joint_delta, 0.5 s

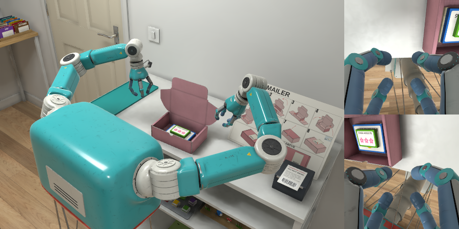R joints 83 58 -54 86 -66 89 2, 507 -185 206, -4 46 -89, -69 -66 -31, 36, tips 0 -24 123, 25 0 123, 0 25 123, -25 0 123. L joints 81 63 -51 100 -78 100 19, 465 235 186, 0 -16 -99, 78 -62 10, 38, tips 0 26 123, 25 0 123, 0 -26 123, -26 0 123. Torso joints 383. Base. Camera -468 -719 968, 64 53 -56, 64 -77 1

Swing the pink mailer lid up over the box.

R462330611233646422330500t500500500i500500500m500500500r501500500 L586356462233457530393499t500500500i500500500m500501501r501500500 B500500500
